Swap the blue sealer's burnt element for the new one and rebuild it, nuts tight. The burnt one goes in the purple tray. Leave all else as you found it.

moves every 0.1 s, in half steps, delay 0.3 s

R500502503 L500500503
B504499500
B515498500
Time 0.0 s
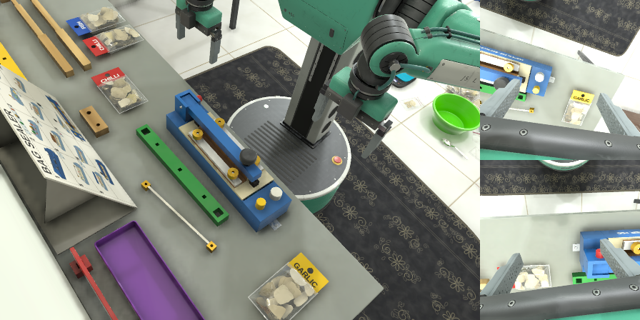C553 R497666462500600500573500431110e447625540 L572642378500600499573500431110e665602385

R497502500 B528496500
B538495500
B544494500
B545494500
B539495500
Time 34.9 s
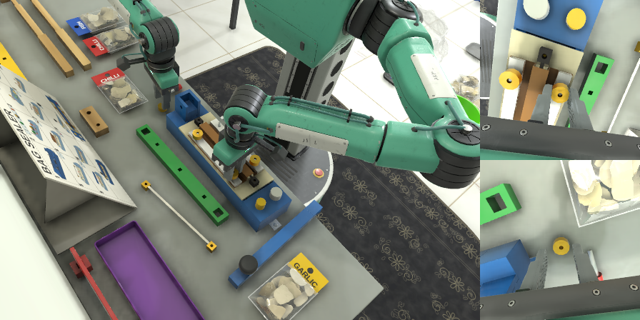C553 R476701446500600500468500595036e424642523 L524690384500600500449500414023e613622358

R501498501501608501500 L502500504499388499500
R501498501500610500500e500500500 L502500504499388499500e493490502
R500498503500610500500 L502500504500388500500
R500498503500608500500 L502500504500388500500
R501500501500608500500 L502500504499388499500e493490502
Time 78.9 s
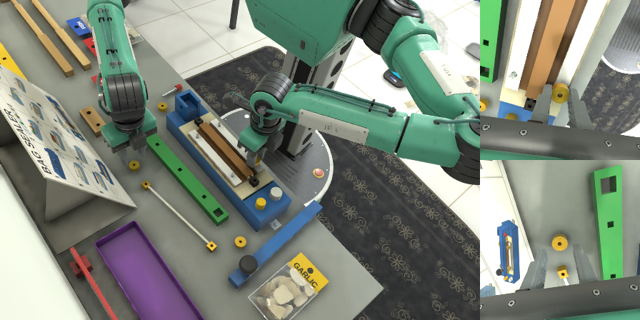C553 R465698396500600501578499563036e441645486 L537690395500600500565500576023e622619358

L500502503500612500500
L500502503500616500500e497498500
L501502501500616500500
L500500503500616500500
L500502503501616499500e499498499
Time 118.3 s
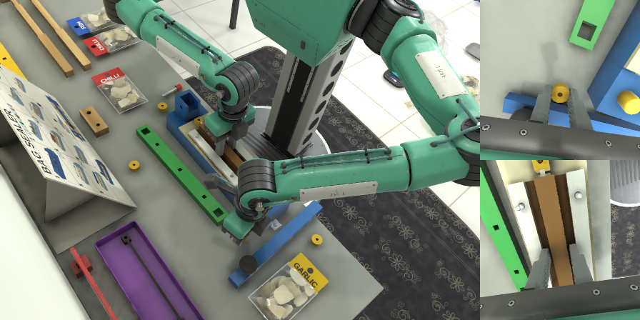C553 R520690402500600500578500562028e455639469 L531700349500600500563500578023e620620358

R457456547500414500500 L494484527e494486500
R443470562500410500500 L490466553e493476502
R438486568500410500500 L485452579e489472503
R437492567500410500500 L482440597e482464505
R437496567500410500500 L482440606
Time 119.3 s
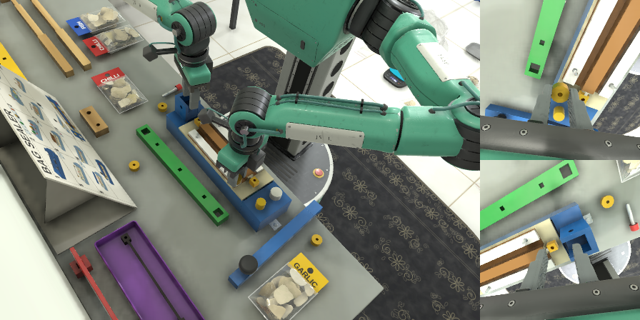C553 R493676430500600500444500583036e431632499 L525683380500600499563501578023e614610359

R446522559500410500500
R456534549500416500500
R476544529501448501500
R493550510501482501500
R503554500
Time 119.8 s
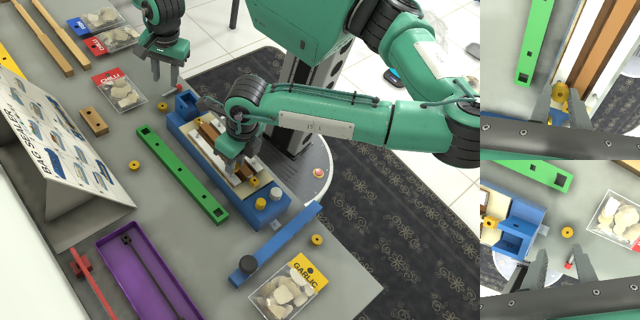C553 R477681446500600499401500513036e424637522 L524683384500600500563500578023e612610359

R503554500
R501554501
R500548503e501514501
R501530501
hold
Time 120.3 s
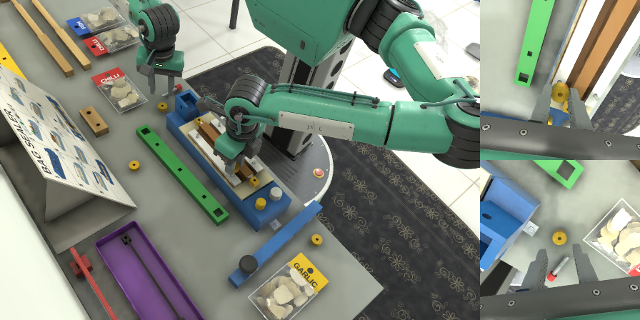C553 R476696447500600500400500505036e424644524 L524684384500600500563500578023e612610359

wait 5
R501502501
hold
hold
R501524501 L501508501500488500500
R501544501 L503516500500478500500
R501540501 L501520499500484500500
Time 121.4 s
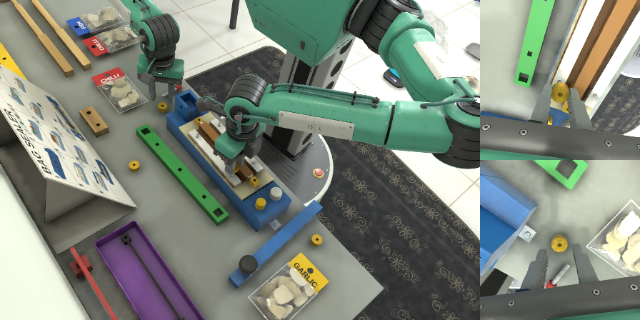C553 R476699447500600500400500505036e424646524 L524683384500600500563500578023e612610359

R501522501499500499464 L501518501e494498500
L503518503
L500518503499508501500
L499512501500550500500
L499504501500594500500e499504499
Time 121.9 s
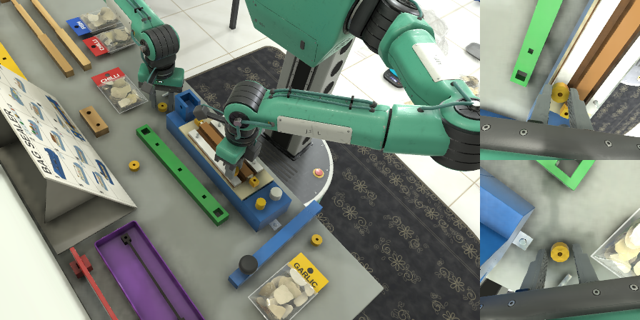C553 R476707447500600500400500505024e425649525 L524687384500600500554500584023e611612359

R500502500 L499504501500612500500
L499504501501618501500e497504500
L499504501501618501500
L499504501500618500500
L500504503501618501500e497506500
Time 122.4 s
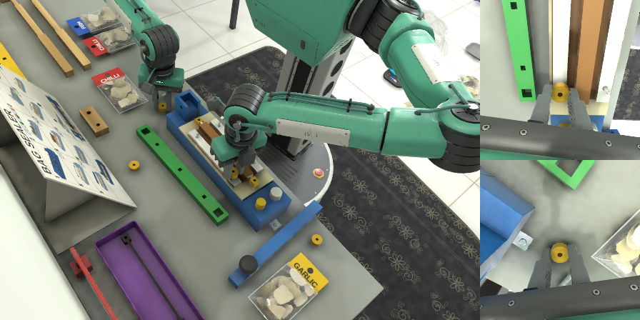C553 R476707447500600500400500505023e425649524 L524689384500600499596500529023e611613359

L499504504501618501500
L499504504500618500500
L499504504501618501500e497504500
L499504504503618500500
L499504504500620500500e499504499
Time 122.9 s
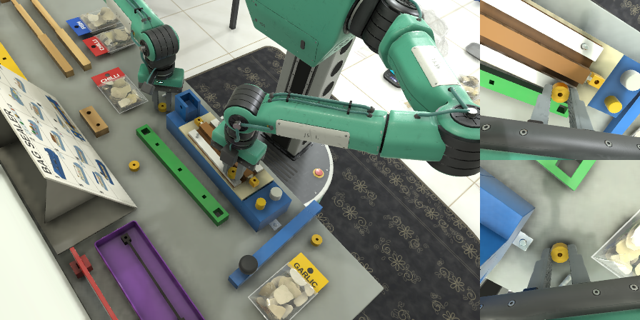C553 R476707447500600500400500505023e425649525 L524689384500600500568500427023e612616358

L500504503501620501500
L500504503503618500500e501504499
L500504503501618501500
L500504503501618501500e500502500
L500504503500618500500
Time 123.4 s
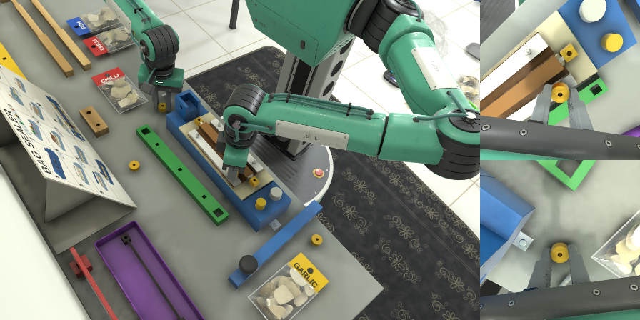C553 R476707447500600500400500505023e425649525 L524689384500600500463500407023e612617358

L500504503500618500500
L500504503503618500500e497500500
L500504503503618500500
L501504501500618500500
L501504501501620501500e500502500
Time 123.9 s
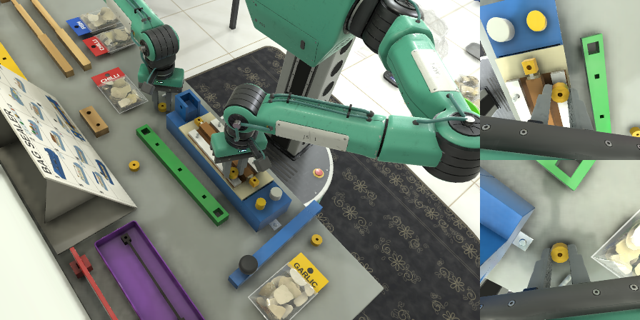C553 R476707447500600500400500505023e425649524 L524689384500600500400500492023e612619358

L501504501501620501500
L501504501501618501500
L501504501501618501500e500504500
L500504503501610501500
L500504503501568501500
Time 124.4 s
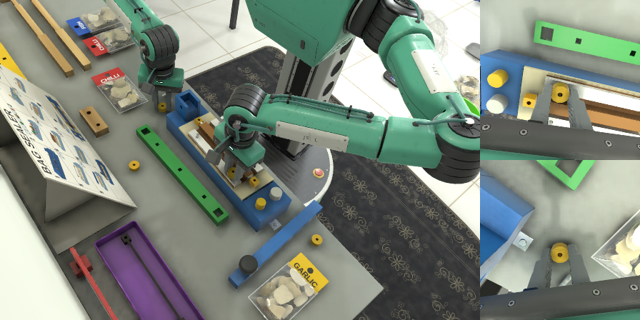C553 R476707447500600500400500505023e425649525 L524689384500600500450500587023e612620358

L500504503501524501500
hold
hold
R501472501500484500500 L500502503501452499513e497492500
R501448501500472500500 L499500501501402499500
